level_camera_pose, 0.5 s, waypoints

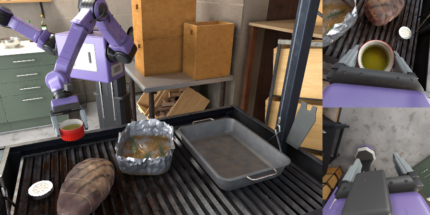R -933 239 1183, 0 100 0, -91 0 42, 94. L -337 471 852, 33 73 -60, -87 0 -49, 91. Camera 578, -1 41 91, 100 2 0
R267560546500600500409500542094 L416618463533573440413500451091

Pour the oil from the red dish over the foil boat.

L418612463533573440413500451080
